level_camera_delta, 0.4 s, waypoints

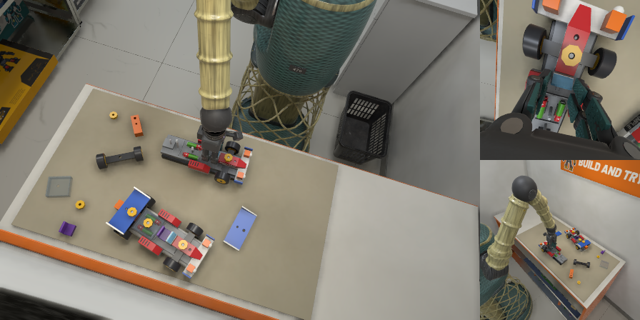R 16 992 467, -1 100 1, -28 1 -96, 40. Base. Camera 1083, 10 91 41, 99 -11 0

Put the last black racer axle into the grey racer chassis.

R485455500500495500500 B500500500
